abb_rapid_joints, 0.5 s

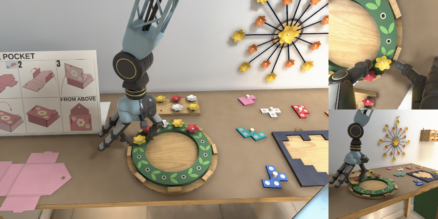R joints -10 44 13 113 -18 24 -34, 629 214 53, 1 3 -100, 35 94 3, 54, tips 0 -40 176, 30 123 158, 0 37 178, -30 123 159. Torso joints 500. Camera 162 425 593, 64 -43 -64, -56 -83 -1
MoveAbsJ [-9.8,44.2,12.6,112.5,-18.2,23.8,-34.2], vmax, fine, tool0;
g_MoveTo 53.8;
Set_thumb [0.0,-39.8,175.9];
Set_index [30.3,123.4,158.1];
Set_middle [0.0,37.3,178.0];
Set_ring [-30.3,123.0,158.5];
Set_torso [499.7];

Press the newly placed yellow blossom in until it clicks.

MoveAbsJ [-11.6,43.6,13.5,109.8,-17.2,27.2,-33.0], vmax, fine, tool0;
g_MoveTo 54.3;
Set_thumb [0.0,-40.4,175.9];
Set_index [30.3,124.8,157.3];
Set_middle [0.0,37.3,177.9];
Set_ring [-30.3,125.2,156.5];
